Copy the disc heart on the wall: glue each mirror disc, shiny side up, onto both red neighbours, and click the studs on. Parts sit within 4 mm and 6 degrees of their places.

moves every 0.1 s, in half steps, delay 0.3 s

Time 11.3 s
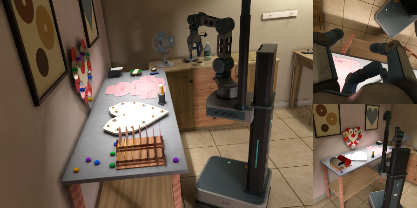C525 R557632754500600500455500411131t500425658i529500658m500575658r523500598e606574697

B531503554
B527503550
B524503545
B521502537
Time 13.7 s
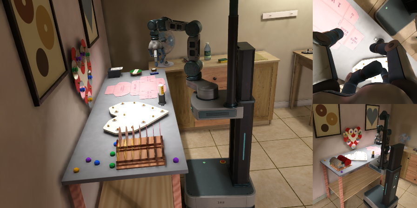C525 R487631724500600500494500400131t500425658i529500658m500575658r523500598e554574697

R468482274500494500500e453500467
R499482275500494500500e456500463
R525484291500494500500e462500463
R543484320498494501500e468500464
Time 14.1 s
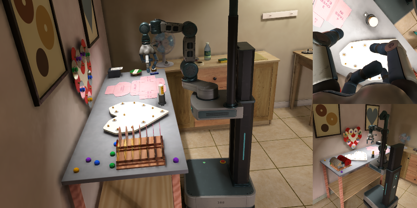C525 R474630684501600500498500400131t500425658i529500658m500575658r523500598e546574693

R551486356498494501500
R547488398
R529490440
R513494476498498501500
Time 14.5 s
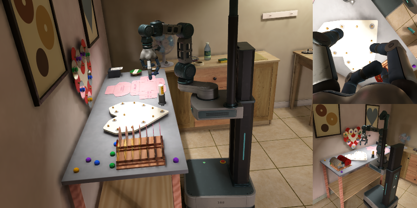C525 R480627642500600500502500400131t500425658i529500658m500575658r523500598e538574685

hold
hold
hold
hold
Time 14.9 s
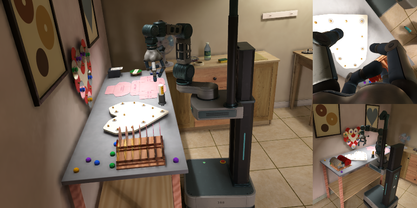C525 R485626631500600500504500400131t500425658i529500658m500575658r523500598e535574682

R500500500
hold
Re504502494
Re509504487
Re514504482
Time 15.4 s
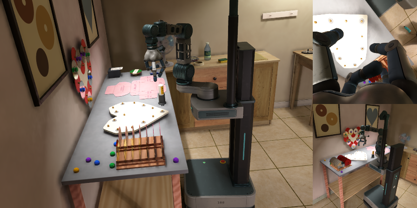C525 R485626631500600500504500400131t500425658i529500658m500575658r523500598e535574682

Re515504480
Re516506477
Re518506474
Re519506471
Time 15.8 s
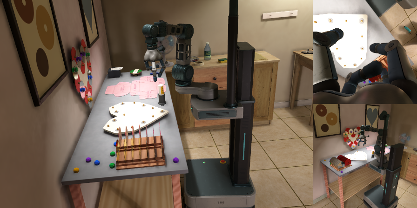C525 R485626631500600499504499400131t500425658i529500658m500575658r523500598e537574680

Re520506468
Re521506466
Re520504464
Re521504461
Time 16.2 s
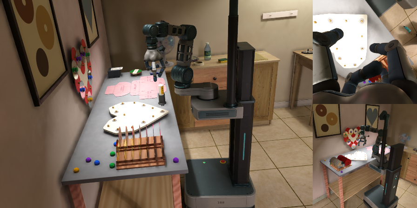C525 R485626631500600499504499400131t500425658i529500658m500575658r523500598e541576675

Re520504459
Re521504457
R499502498e520502457
R493510486500502504500e515502471
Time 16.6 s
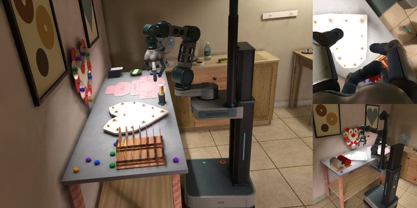C525 R485626631500600499504499400131t500425658i529500658m500575658r523500598e546577667

R486520467496504511500e507502492
R480538443491506518500e497502517
R474552422487508524500e494502520
R475560406485510529500e499504507
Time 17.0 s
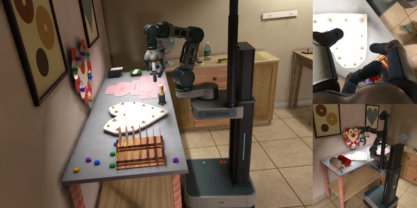C525 R485627630499600499503499400131t500425658i529500658m500575658r523500598e550577660

R481562394482510533500
R499558390480510536500
R520554389478512537500
R546544392477512535500
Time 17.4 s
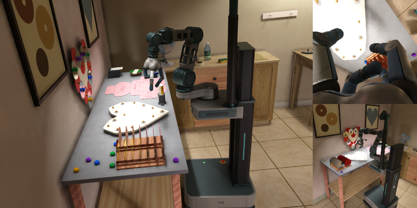C525 R480636617486599493499493400131t500425658i529500658m500575658r523500598e549578661

R561534400478510533500
R550522432484506523500e488508499
R530510466493502512500e461500505
R516506482496502506500e430490507
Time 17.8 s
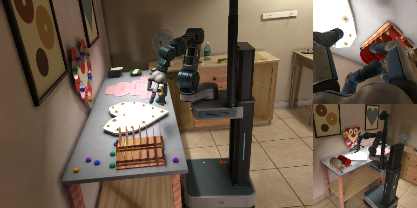C525 R482649591458589481494476403131t500425658i529500658m500575658r523500598e551580659

R516506483496502506500e414484501
R518504482496500506500e434486492
R519504484496500506500e466490485
R521504483496502506500e482492480
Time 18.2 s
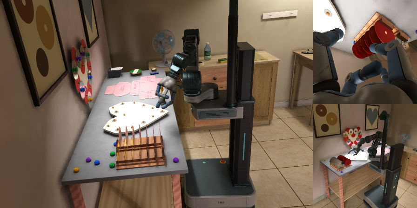C525 R489652580447582476494468405131t500425658i529500658m500575658r523500598e544580659

R520504482496502506500e484492475
R517504481496500506500e487492473
R518506482496500506500e491490471
R523522469492504511500e498482439
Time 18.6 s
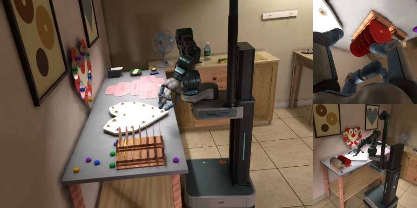C525 R493652577443578474495465406131t500425658i529500658m500575658r523500598e534577656

R530544450485506520500e524482391
R532562441482506526500e560494361
R515576448479506526500e578518357
R493584461480504523500e576544366
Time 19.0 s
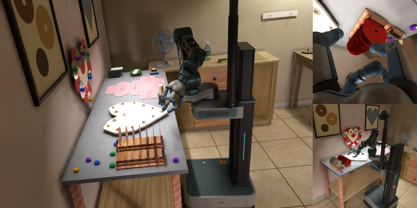C525 R497655572438573472495461408131t500425658i529500658m500575658r523500598e532575648

R481572478486502518500e557554400
R485552487490502511500
R493526494
R496508500
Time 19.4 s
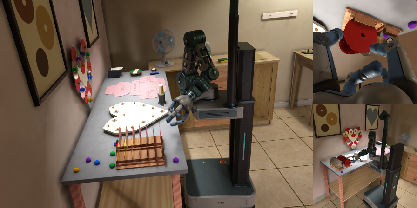C525 R500667561426558467499449414131t500425658i529500658m500575658r523500598e547578618

R498500501500500500500
hold
R500500500
hold
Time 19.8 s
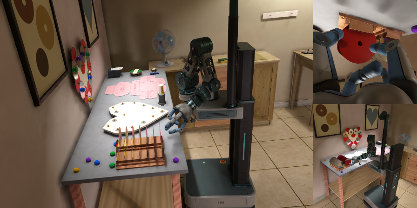C525 R497676559421550464502444417131t500425658i529500658m500575658r523500598e552584609

hold
hold
R496496500
hold
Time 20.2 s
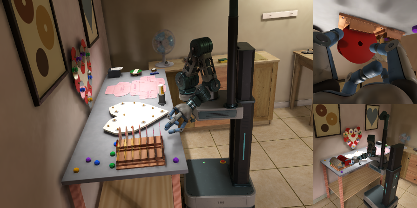C525 R497676559421550464502444417131t500425658i529500658m500575658r523500598e552585609

hold
hold
R489510501
R479520501
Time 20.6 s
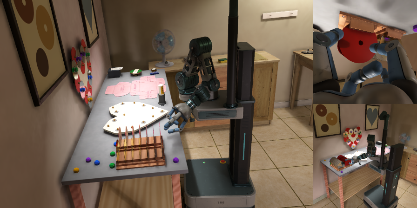C525 R497676559421550464502444417131t500425658i529500658m500575658r523500598e552584609

R471524500
R471524499
R473522499
R478518500
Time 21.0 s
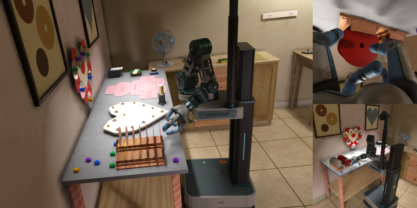C525 R494678559421550465502444417131t500425658i529500658m500575658r523500598e551586607

R482514500
R483512501
R489508501
hold
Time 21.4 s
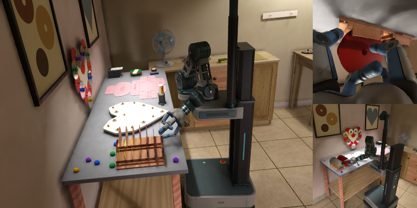C525 R489682558421550464502444417131t500425658i529500658m500575658r523500598e549589603

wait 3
Rt500507500m500494501
hold
Rt500506500
Rt500503500m500497500
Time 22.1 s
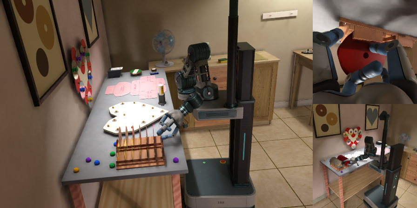C525 R486684558421550464502444417131t500425658i529500658m500575658r523500598e548590602

Rm500497500
hold
Rm500498500
hold
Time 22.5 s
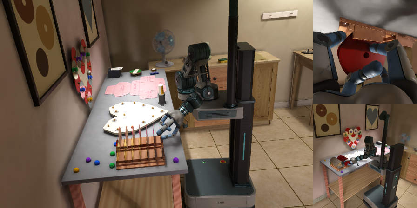C525 R486684558421550464502444417118t500432658i529500658m500569658r523500598e548590602

hold
R500480500t500502499
R501462502m500499499e483476543
R504450505504498500500t500503499e477470564
R510446513514496502500e481466567
R523446525532490502500m500496500e481464576
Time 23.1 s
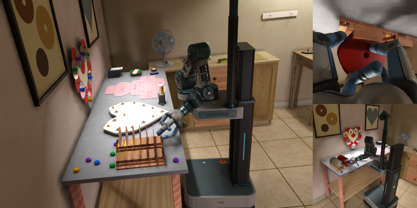C525 R486683558421550464502444417116t500433658i529500658m500568658r523500598e547589603

R531448541548486504500t500501501m500494500e480468585
R520462561554480501500t500500502i499500499m500493500e473474588
R503478576556474498500t500501502m500493500e466476587
R489492585557472495500e464482588
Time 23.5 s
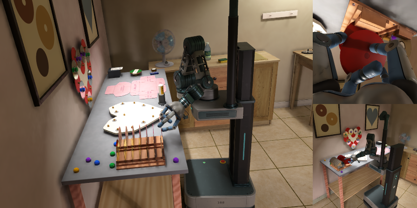C525 R489672561422554468506455411114t500435657i529500658m500568657r523500598e543582618

R484496587556472493500e468486582
R481498591556474493500e474490572
R480500589557474495500e482494564
R482504588557472495500e486496553
